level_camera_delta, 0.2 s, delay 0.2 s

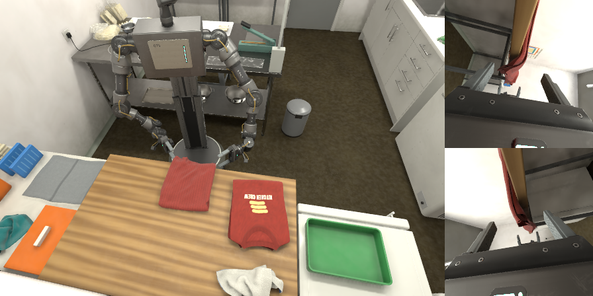R -340 1139 827, 56 0 -83, 0 100 0, 94. L -48 1139 772, -83 0 -56, 0 -100 0, 94. Base. Camera 1143, -2 79 61, 100 3 0

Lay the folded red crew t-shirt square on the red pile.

R506500490 L491500494 B500500500
